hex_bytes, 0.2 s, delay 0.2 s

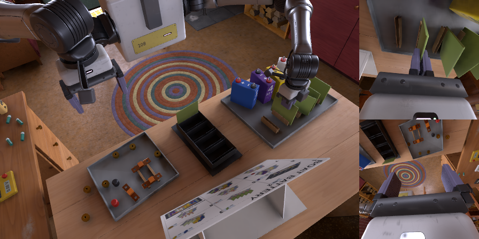R -216 373 371, 0 100 0, -88 0 -48, 94. L 329 695 580, 0 100 0, 83 0 56, 3. Base. Camera 799, -8 79 61, 100 10 0

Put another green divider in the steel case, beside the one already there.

8008008008008008000008C76A97707FB7F962FFEC800800800
